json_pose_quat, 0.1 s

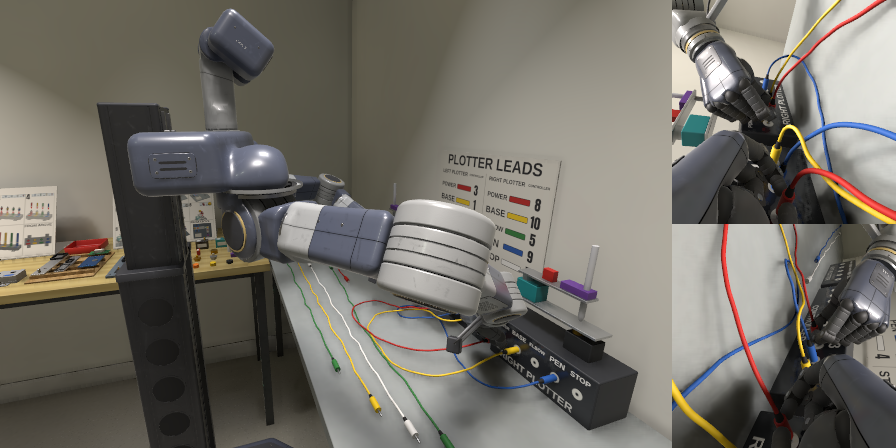R 547 -228 46, 61 -1 -79, -2 100 -3, 1, tips 18 35 106, 19 57 108, 6 45 63, -10 43 56, -22 42 51. L 549 -75 47, 62 -16 -77, 3 98 -17, 2, tips 19 -34 107, 19 -57 108, 6 -45 63, -10 -44 55, -22 -42 51. Base. Camera 39 -736 486, 29 92 -27, 95 -30 -1
{"right": {"position": [0.547, -0.228, 0.046], "rotation": [0.320, -0.015, 0.947, -0.008], "gripper": 0.001, "thumb": [0.018, 0.035, 0.106], "index": [0.019, 0.057, 0.108], "middle": [0.006, 0.045, 0.063], "ring": [-0.010, 0.043, 0.056], "little": [-0.022, 0.042, 0.051]}, "left": {"position": [0.549, -0.075, 0.047], "rotation": [0.331, -0.013, 0.939, -0.087], "gripper": 0.002, "thumb": [0.019, -0.034, 0.107], "index": [0.019, -0.057, 0.108], "middle": [0.006, -0.045, 0.063], "ring": [-0.010, -0.044, 0.055], "little": [-0.022, -0.042, 0.051]}, "base": [0.000, 0.000, 0.000]}

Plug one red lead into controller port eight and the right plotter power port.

{"right": {"position": [0.548, -0.228, 0.046], "rotation": [0.321, -0.014, 0.947, -0.009], "gripper": 0.000, "thumb": [0.019, 0.049, 0.098], "index": [0.021, 0.044, 0.100], "middle": [0.007, 0.045, 0.063], "ring": [-0.010, 0.042, 0.056]}, "left": {"position": [0.551, -0.075, 0.046], "rotation": [0.332, -0.013, 0.939, -0.087], "gripper": 0.000, "thumb": [0.019, -0.049, 0.098], "index": [0.021, -0.044, 0.100], "middle": [0.006, -0.045, 0.062], "ring": [-0.010, -0.043, 0.055]}}
